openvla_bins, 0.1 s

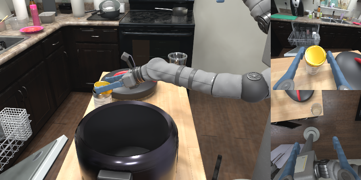R 387 -441 1201, 3 88 48, 3 -48 88, 124. L -133 -20 1069, -86 23 46, 33 -43 84, 83. Camera 1543, -3 -88 -48

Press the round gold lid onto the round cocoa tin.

128 128 128 128 128 128 255 126 128 128 128 128 128 150
